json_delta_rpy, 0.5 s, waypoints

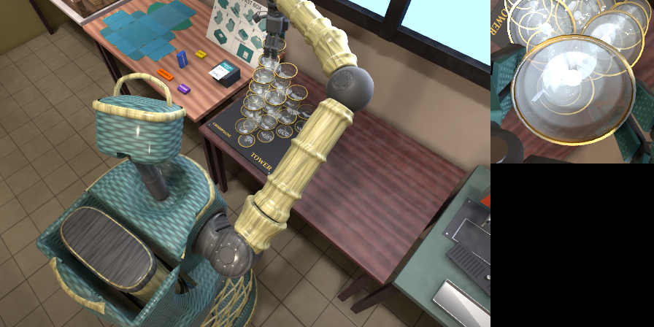R 784 108 458, -1 1 -100, 96 27 0, 90. Base. Camera -116 -419 1279, 42 33 -85, 57 -82 -3

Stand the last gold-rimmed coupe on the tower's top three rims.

{"arm": {"position": {"x": -0.4, "y": -0.3, "z": -6.8}, "rotation": {"roll": 0.0, "pitch": -0.5, "yaw": 0.0}, "grip": 1.00}}
